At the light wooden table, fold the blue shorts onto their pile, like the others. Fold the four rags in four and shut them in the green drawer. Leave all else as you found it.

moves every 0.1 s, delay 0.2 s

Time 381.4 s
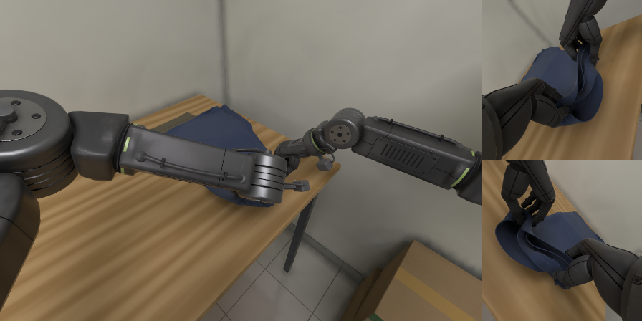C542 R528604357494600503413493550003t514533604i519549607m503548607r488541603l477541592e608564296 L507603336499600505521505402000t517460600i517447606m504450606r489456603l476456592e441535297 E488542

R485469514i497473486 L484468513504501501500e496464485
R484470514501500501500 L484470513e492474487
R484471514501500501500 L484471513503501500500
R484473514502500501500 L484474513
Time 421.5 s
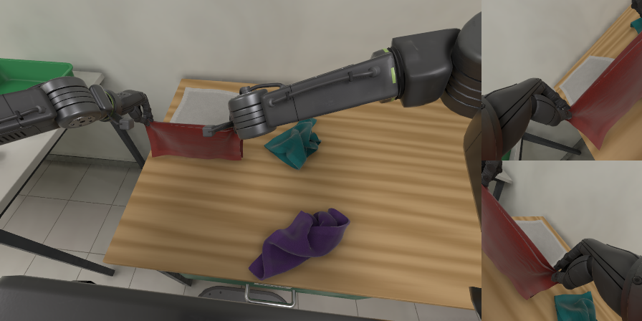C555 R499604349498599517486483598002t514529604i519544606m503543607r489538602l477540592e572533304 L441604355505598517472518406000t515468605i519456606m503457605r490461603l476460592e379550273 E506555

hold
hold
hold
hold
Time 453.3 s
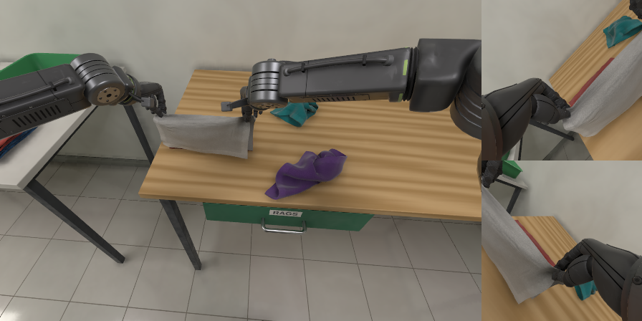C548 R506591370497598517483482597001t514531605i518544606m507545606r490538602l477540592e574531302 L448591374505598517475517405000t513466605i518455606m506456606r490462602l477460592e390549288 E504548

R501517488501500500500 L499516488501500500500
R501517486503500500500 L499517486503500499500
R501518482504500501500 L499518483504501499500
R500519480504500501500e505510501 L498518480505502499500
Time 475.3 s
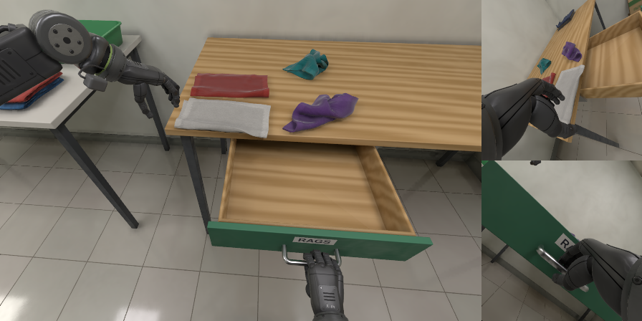C548 R539632290504574567505433574023t513523604i518559605m503558605r489558602l478561592e608606220 L457574356507600505419509442049t512491605i518430606m504429605r490429602l477428592e388548286 E504548

hold
hold
hold
hold
hold
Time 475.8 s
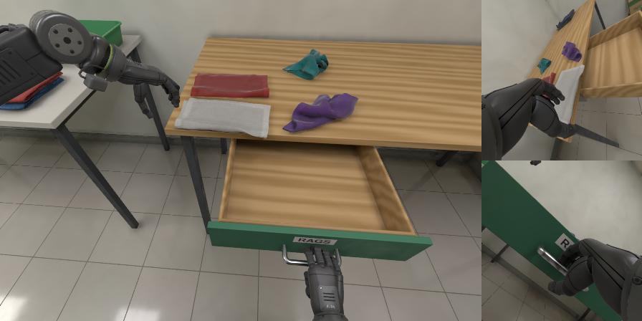C548 R539632290504574567505433574038t513514605i518565605m503565605r490565602l477567591e608606220 L457574356507600505419509442049t512491605i518430606m504429605r490429602l477428592e388548286 E504548

Re498501494
hold
R500499500e496501490
Re496501491
hold
Re496501491
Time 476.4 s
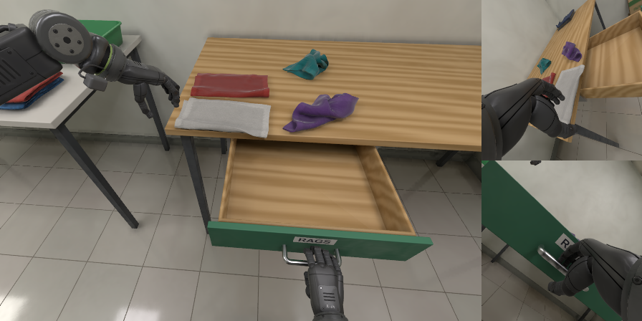C548 R539632290504575567505433574038t513514605i518565605m503565605r490565602l477567591e607606217 L457573356507600505419509442049t512491605i518430606m504429605r490429602l477428592e388548286 E504548

hold
R501500500e496501490
Re496501492
hold
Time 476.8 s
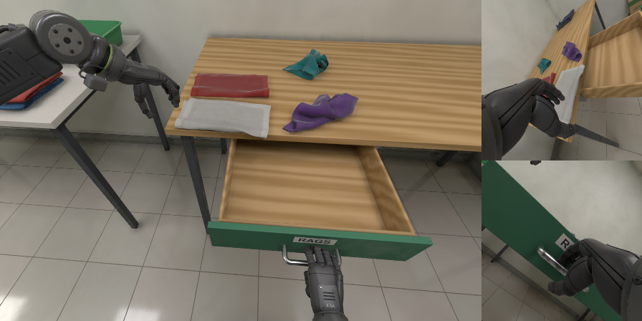C548 R539632290504575567505433574038t513514605i518565605m503565605r490565602l477567591e606607214 L457574356507600505419509442049t512491605i518430606m504429605r490429602l477428592e388548286 E504548

hold
hold
R500498496
R500496493e497498490
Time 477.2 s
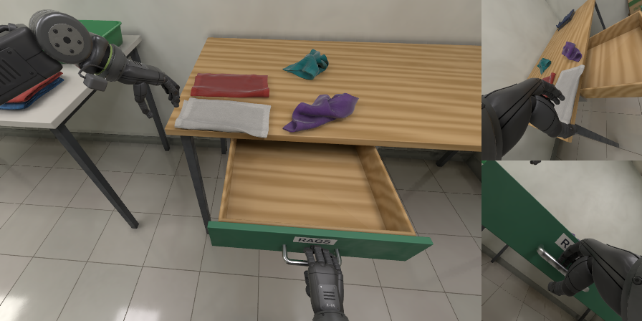C548 R539632291504574567505433574038t513514605i518565605m503565605r490565602l477567591e605607213 L457573356507600505419509442049t512491605i518430606m504429605r490429602l477428592e388548286 E504548

R499494491e496498486
R499494491e496498486
R500495494e498498491
Re499499496
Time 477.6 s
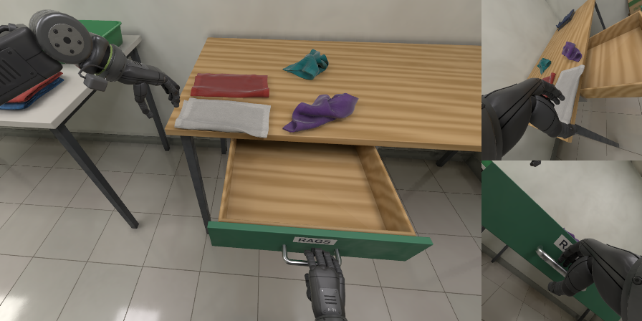C548 R539630288505574567505433574038t513514605i518565605m503565605r490565602l477567591e604606209 L457573356507600505419509442049t512491605i518430606m504429605r490429602l477428592e388548286 E504548

hold
hold
hold
R500496499e499496500 L500495499e500493499
R500488499e499489500 L500488499e500486499
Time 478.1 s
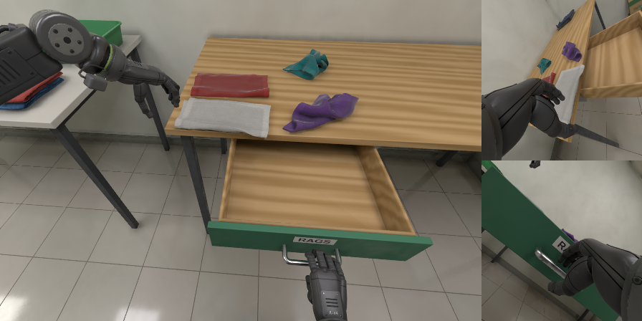C548 R539629288504574567505433574038t513514605i518565605m503565605r490565602l477567591e604606208 L457573356507600505419509442049t512491605i518430606m504429605r490429602l477428592e388548286 E504548

R500479499e500481500 L500478499e500479500
R500472499e500476500 L500471499e501475501
R500469499e500474500 L501468499e501473501
R501471499e500474500 L501471499e501473501
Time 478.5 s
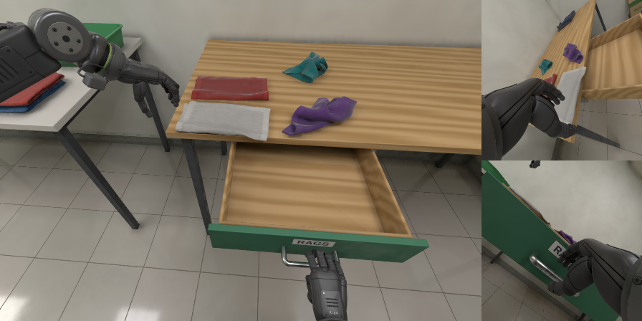C548 R539629288504574567505433574038t513514605i518565605m503565605r490565602l477567591e604606208 L457573356507600505419509442049t512491605i518430606m504429605r490429602l477428592e388547286 E504548

R501474499e500475500 L501474499e500475500
R500476500e500476501 L500476499e500476500
R500475500e499476501 L500474499e500475500
R500475499e499476501 L500474499e500475500
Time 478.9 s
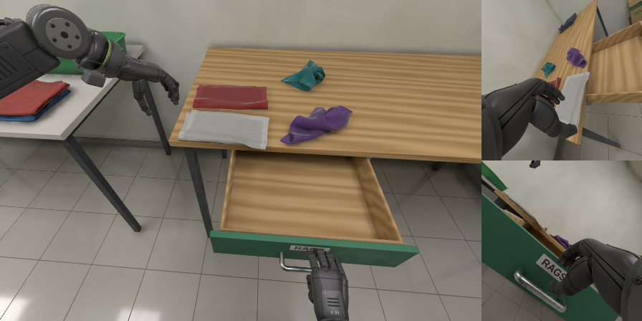C548 R539628288504574567505433574038t513514605i518565605m503565605r490565602l477567591e604606208 L457572357507600505419509442049t512491605i518430606m504429605r490429602l477428592e388547286 E504548

R500476499e500476500 L500475499e500476500
R500478499e500476500 L501478499e500477500
R500484499e499478501 L501484499e499480499
hold
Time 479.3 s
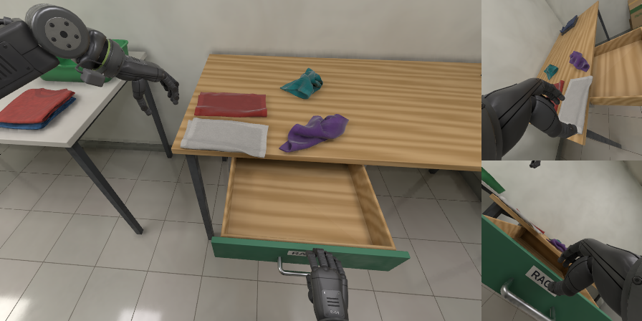C548 R539628288504574567505433574038t513514605i518565605m503565605r490565602l477567591e604606208 L457572357507600505419509442049t512491605i518430606m504429605r490429602l477428592e388547286 E504548

hold
hold
L500499499
hold
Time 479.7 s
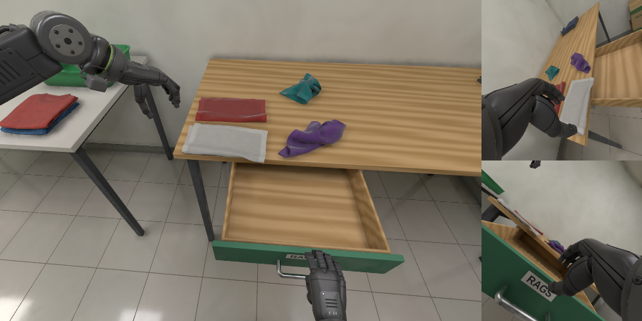C548 R539630288504574567505433574038t513514605i518565605m503565605r490565602l477567591e604606208 L457574357507600505419509442049t512491605i518430606m504429605r490429602l477428592e388547286 E504548

hold
R501498508499499500500t500496500i500504500m500504500r500504500l500504500 L502500501500501500500
R501497517t500494500i500506500m500506500r500506500l501504501 L503501504500502500500
R501496526498497500500i500505500 L505503507499504501500
R501495529498497500500l500502500 L506503508499504501500
R500494532497496500500l500502500 L507504508500505501500
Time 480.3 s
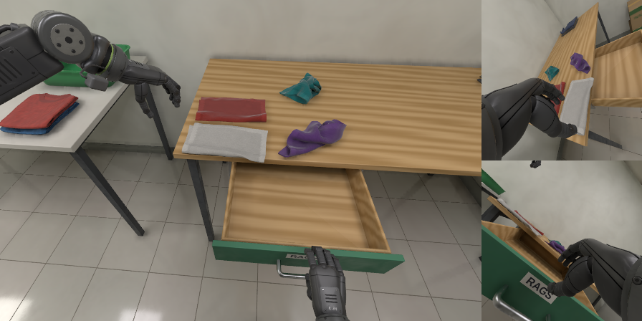C548 R539629291504575566505434575046t513510605i518569605m503569605r490569602l477571592e604607211 L458574358507600505418508443049t512491605i518430606m504429605r490429602l477428592e390547288 E504548

R499494532497496500500 L507504509500505501500
R498493531496494500500 L507505509500506501500
R497492530495493499500 L508505510499506501500
R496491529494490499500e509496536 L509506510499506501500
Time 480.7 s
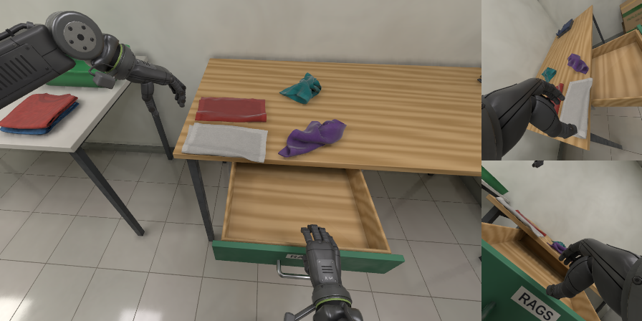C548 R539628303501578563501437578050t513508605i518570605m503571605r490571602l477573592e604610219 L460576361506600504415507448049t512491605i518430606m504429605r490429602l477428592e393548292 E504548

R494490528493487498500 L510506510500507502500
R491489527492485497500 L510507510500507502500
R488488527491483497500 L510508510500507502500
R486487526491483497500 L511509509499507502500
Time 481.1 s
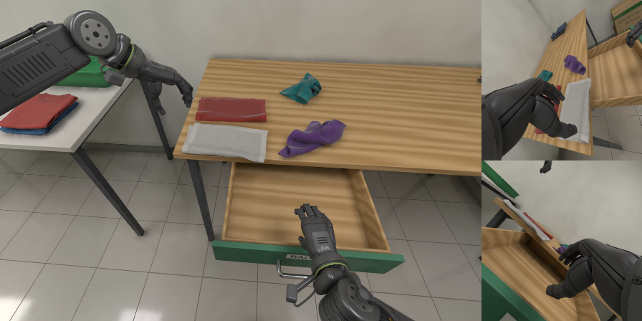C548 R537625313495582557490443582050t513508605i518570605m503571605r490571602l477573592e607608232 L463578365504600502411505455049t512491605i518430606m504429605r490429602l477428592e398549296 E504548

R484486525490483497500 L512509508499508501500
R482486524490482498500 L512509507499508501500
R480486523490482497500 L512510506500508502500
R479487521490481497500 L512511504500508502500
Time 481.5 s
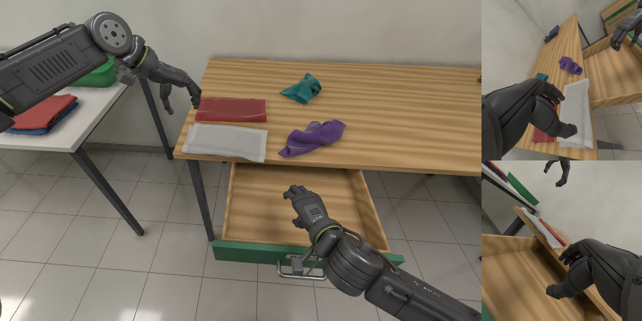C548 R531621322488588545471454584050t513508605i518570605m503571605r490571602l477573592e609604248 L467582368503600501407503463049t512491605i518430606m504429605r490429602l477428592e403550301 E504548

R478487519490481497500 L512511502500508502500
R478488517491481497500 L512511501499507501500
R478488516492481496500 L512511501500506500500
R478489514494481495500 L513512500500506500500
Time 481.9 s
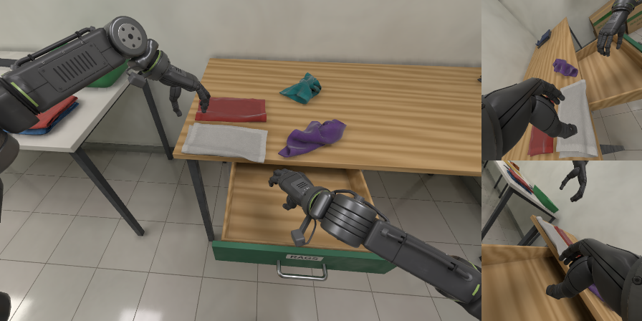C548 R524617329483594531450465580050t513508605i518570605m503571605r490571602l477573592e607598263 L471586370500600500404500473049t512491605i518430606m504429605r490429602l477428592e408552304 E504548

R477490514495481494500 L513513500500506500500
R477491513496481494500 L513513499500506500500
R476491512496481494500 L513513500500506500500
R476491511496482494500 L513513499501506500500
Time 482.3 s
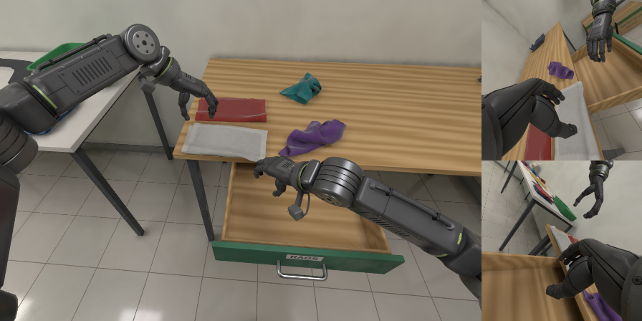C548 R516614334484597520431475568050t513508605i518570605m503571605r490571602l477573592e603592276 L476590370500600499402500480049t512491605i518430606m504429605r490429602l477428592e412554307 E504548

R476491511496482494500 L513513499500506500500e513504506
R477492510496483494500 L513513499500506500500
R477492508497483494500 L513513499500505500500
R478493507497484495500 L513513498501505500500
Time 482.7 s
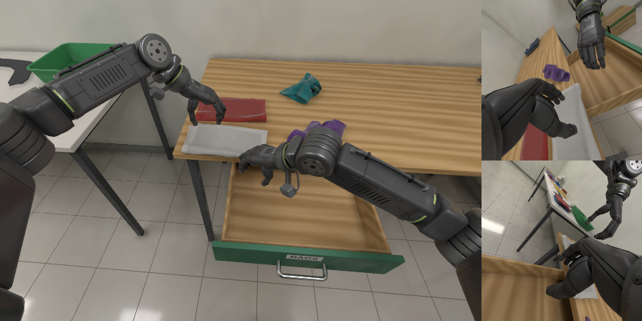C548 R508611338488599511416484552050t513508605i518570605m503571605r490571602l477573592e595587287 L480595370500600499401500487049t512491605i518430606m504429605r490429602l477428592e416556308 E504548

R478493506497485495500 L512512498501505500500
R479494505497486495500 L511512498500504500500
R480494504498487495500 L511511498500504500500
R482495503498488496500 L510510498500504500500
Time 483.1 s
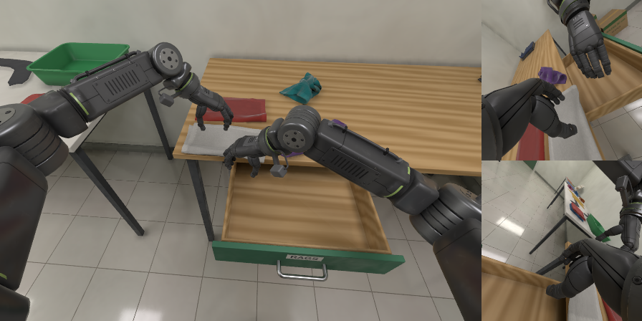C548 R500609341493600505407492535050t513508605i518570605m503571605r490571602l477573592e585583295 L484600370500600500400500493049t512491605i518430606m504429605r490429602l477428592e420558310 E504548

R483495502498489497500 L510509498500504500500
R485496501498490497500 L509508498500503500500
R487497501498491497500 L508507498500503500500
R491498500499494498500 L505504499
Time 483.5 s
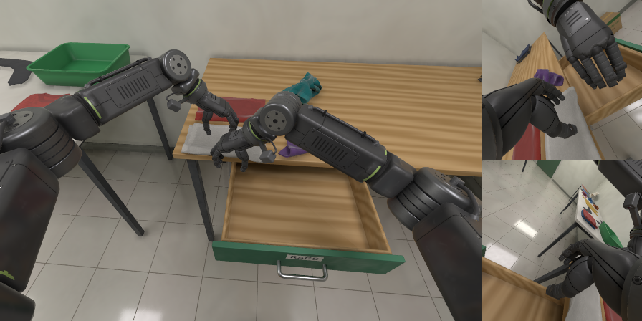C548 R494607342498600502402497521050t513508605i518570605m503571605r490571602l477573592e577580299 L488604370500600499400500498049t512491605i518430606m504429605r490429602l477428592e423560311 E504548

hold
hold
hold
hold
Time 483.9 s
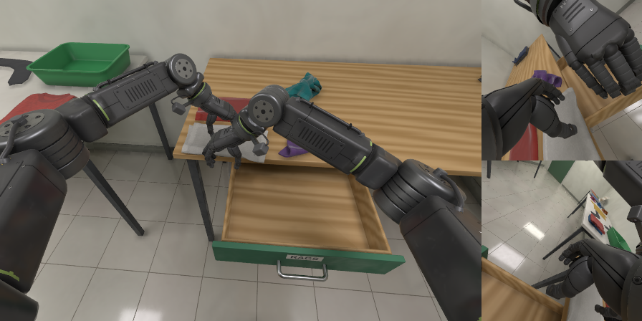C548 R491607343500600500401500514050t513508605i518570605m503571605r490571602l477573592e574579301 L490605370500600499400500500049t512491605i518430606m504429605r490429602l477428592e425561311 E504548

hold
R501499499
L500499498
R501499498
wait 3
B501500500
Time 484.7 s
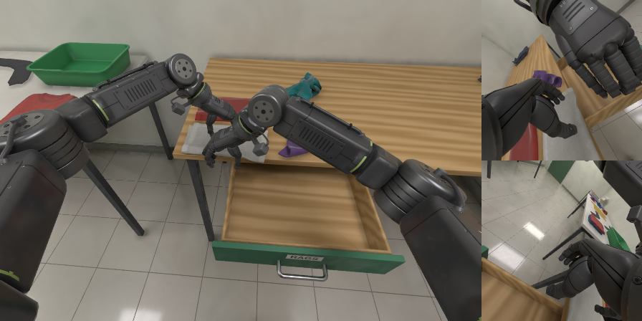C548 R491607343500600500401500514050t513508605i518570605m503571605r490571602l477573592e574579301 L489605370500600500400500500049t512491605i518430606m504429605r490429602l477428592e425561311 E504548

B507501500
B517503500
B529505500
B539507501
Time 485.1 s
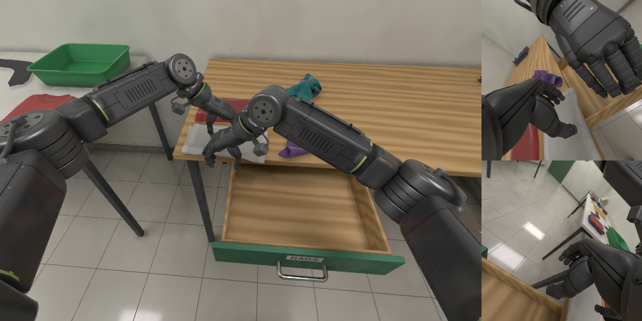C548 R491606343500600501401500514050t513508605i518570605m503571605r490571602l477573592e574579302 L489605370500600500400500500049t512491605i518430606m504429605r490429602l477428592e425561313 E504548

L500501502 B545509501
B547509500
B545508500
B539507501
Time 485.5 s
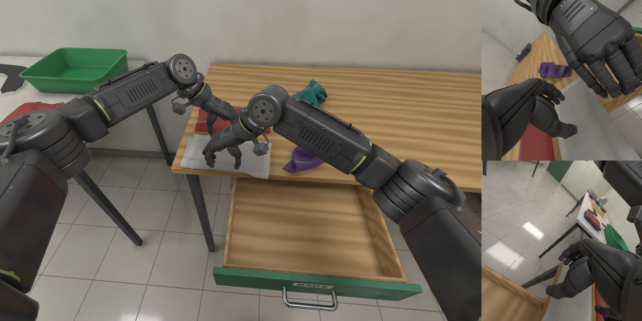C548 R491607343500600500401500514050t513508605i518570605m503571605r490571602l477573592e574579300 L490606370500600499400500500049t512491605i518430606m504429605r490429602l477428592e425561311 E504548

B529505501
B516503500
hold
hold
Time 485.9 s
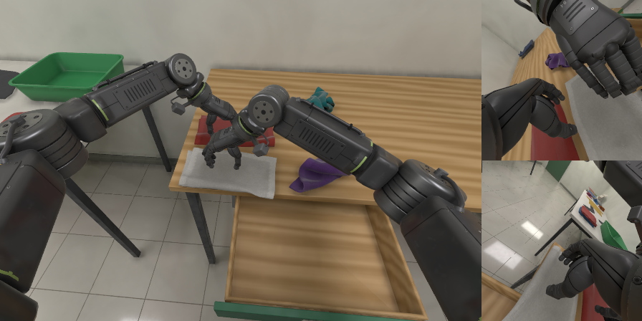C548 R491607342500600500401500514050t513508605i518570605m503571605r490571602l477573592e575578299 L490606369500600499400500500049t512491605i518430606m504429605r490429602l477428592e424561309 E504548

hold
hold
hold
hold
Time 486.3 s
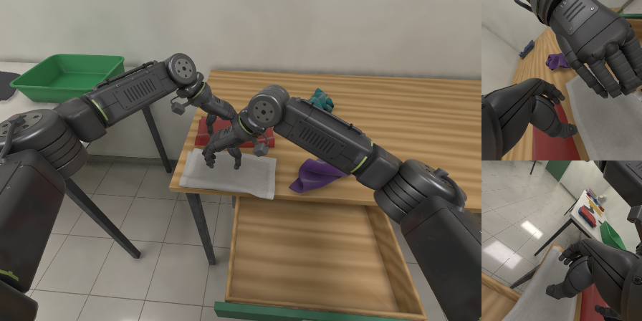C548 R491607343500600500401500514050t513508605i518570605m503571605r490571602l477573592e574579301 L489605370500600500400500500049t512491605i518430606m504429605r490429602l477428592e425561312 E504548

hold
hold
hold
hold
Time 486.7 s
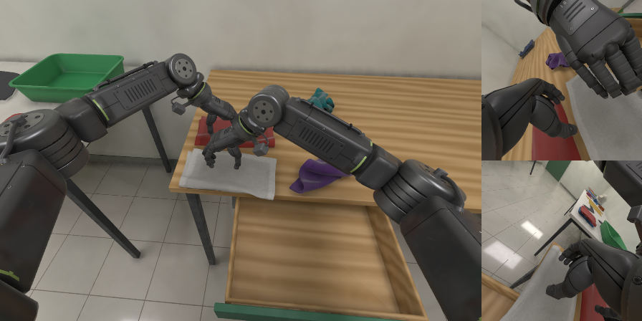C548 R491607342500600500401500514050t513508605i518570605m503571605r490571602l477573592e574579301 L490605370500600500400500500049t512491605i518430606m504429605r490429602l477428592e425561311 E504548

hold
E496506
E492515
E490518
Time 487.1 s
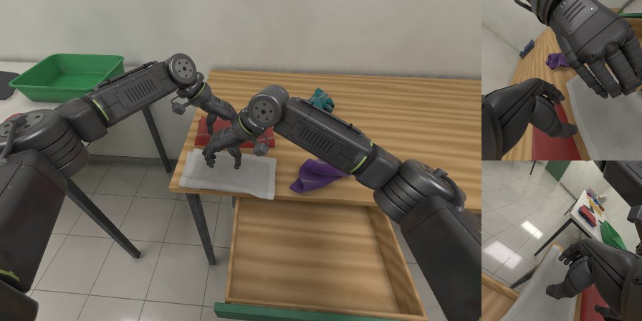C548 R491607343500600500401500514050t513508605i518570605m503571605r490571602l477573592e574579301 L489605370500600499400500500049t512491605i518430606m504429605r490429602l477428592e424561311 E504548

hold
hold
hold
hold
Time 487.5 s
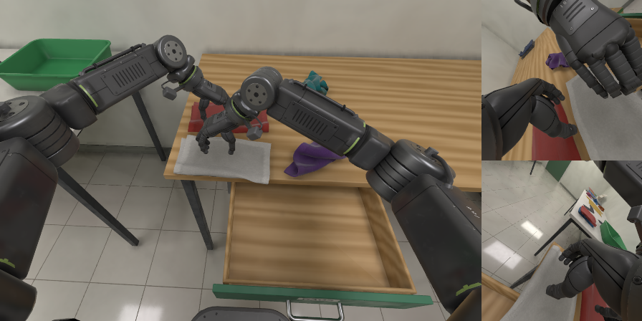C552 R487606343500600500401500511050t513508605i518570605m503571605r490571602l477573592e572577304 L485604370500600499400500497049t512491605i518430606m504429605r490429602l477428592e422560309 E502552

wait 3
R499504499 L502504499
R498509500 L503510498
R496515501 L504516498
R496518501 L504520498
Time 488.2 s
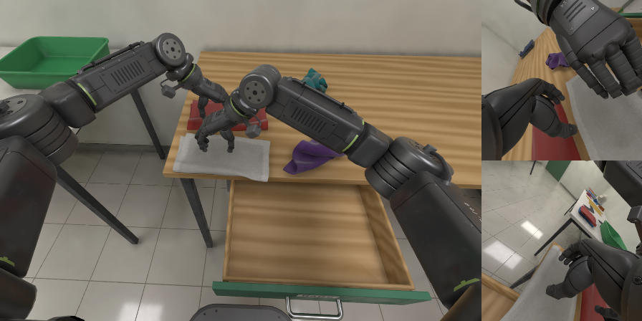C552 R486607343500600500401500511050t513508605i518570605m503571605r490571602l477573592e571578304 L485605370500600500400500497049t512491605i518430606m504429605r490429602l477428592e422560309 E502552

R496521501 L504523499
R496523501 L504524499
R497524500 L503526499
R499524499 L502525498
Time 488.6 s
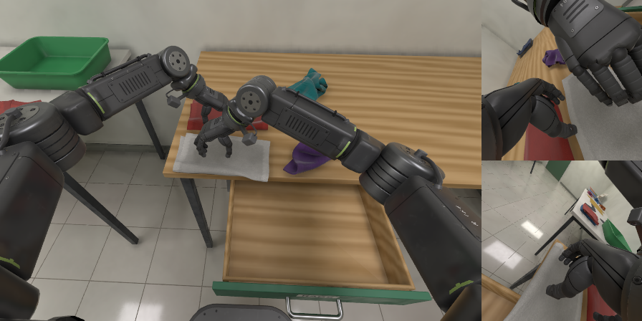C552 R485614344500600500401500511050t513508605i518570605m503571605r490571602l477573592e569581303 L486613370500600499400500497049t512491605i518430606m504429605r490429602l477428592e424565309 E502552

R500523499 L501525498
R500522499 L501522498501500500500
R500518499 L501520498
R500515499 L500516499
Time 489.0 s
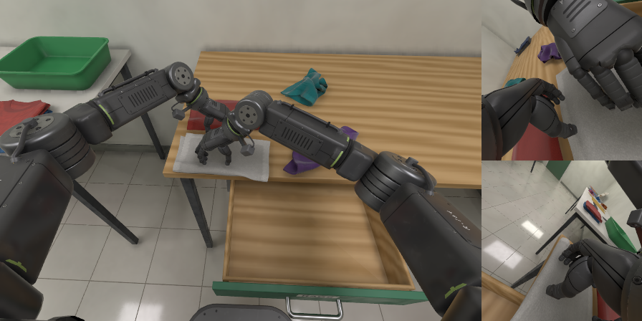C552 R484623344500600500401500511050t513508605i518570605m503571605r490571602l477573592e568585302 L487622370500600500400500497049t512491605i518430606m504429605r490429602l477428592e426569309 E502552

R501509499 L500510499
hold
hold
Lt500501500
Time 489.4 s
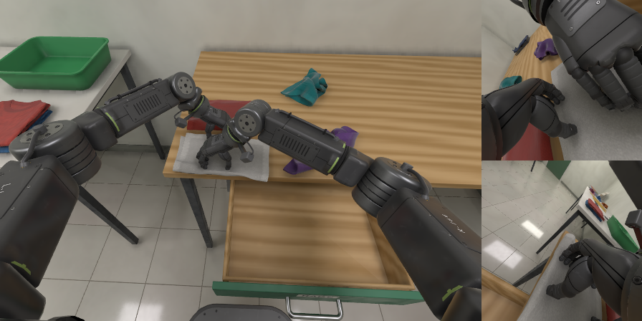C552 R484626344500600500401500511050t513508605i518570605m503571605r490571602l477573592e568587301 L487626370500600500400500497049t513491605i518430606m504429605r490429602l477428592e426571309 E502552

R500501499 L500501499i500499500
L500502499
R500502499m500500501
Lm499500501
hold
Rt500500499 Lt500501499
hold
Lm500499500
